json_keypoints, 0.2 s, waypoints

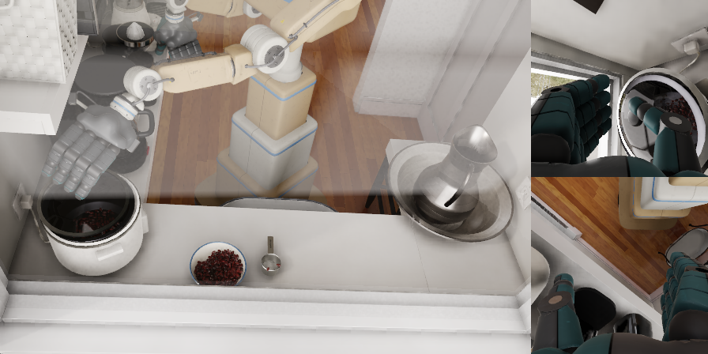R 305 -243 42, 0 0 -100, 0 100 0, 156, tips 0 -96 181, 43 93 184, 14 93 184, -14 93 184, -43 93 184. L 904 172 258, 85 13 -51, -39 -48 -78, 30, tips 0 29 180, 43 -26 184, 14 -26 184, -14 -26 184, -43 -26 184. Camera 1168 919 1166, -51 -40 -76, -72 69 12
{"right": {"points": [305.4, -242.6, 162.2, 305.2, -330.9, 42.3, 305.1, -154.5, 42.1], "thumb": [0.0, -95.8, 180.6], "index": [42.7, 92.9, 183.7], "middle": [14.2, 92.9, 183.7], "ring": [-14.2, 92.9, 183.7], "little": [-42.7, 92.9, 183.7]}, "left": {"points": [802.4, 155.7, 319.4, 894.7, 159.7, 238.9, 914.1, 183.8, 277.8], "thumb": [0.0, 29.3, 180.1], "index": [42.7, -26.3, 183.9], "middle": [14.2, -26.3, 183.9], "ring": [-14.2, -26.3, 183.9], "little": [-42.7, -26.3, 183.9]}}

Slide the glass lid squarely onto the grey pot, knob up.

{"right": {"points": [305.4, -242.6, 162.2, 305.2, -330.9, 42.3, 305.1, -154.5, 42.2]}, "left": {"points": [801.7, 156.5, 320.0, 893.9, 160.4, 239.2, 913.6, 184.8, 278.6], "thumb": [0.0, 29.7, 180.2], "index": [42.7, -26.8, 183.8], "middle": [14.2, -26.3, 183.8], "ring": [-14.2, -26.8, 183.8], "little": [-42.7, -25.3, 183.8]}}
